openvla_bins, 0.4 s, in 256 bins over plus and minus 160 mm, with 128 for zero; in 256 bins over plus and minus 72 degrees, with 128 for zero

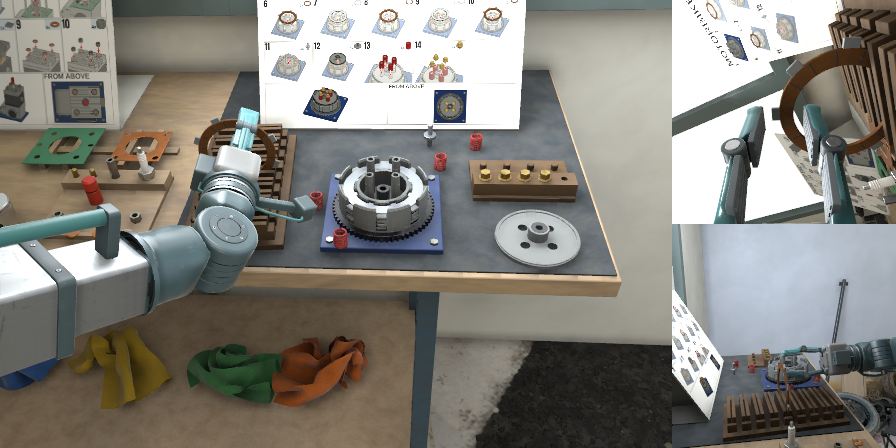R -123 -123 851, 2 -66 75, -33 70 63, 33. Base. Camera 581, -5 -75 -66

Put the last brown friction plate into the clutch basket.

128 125 132 128 128 128 88 128 128 128
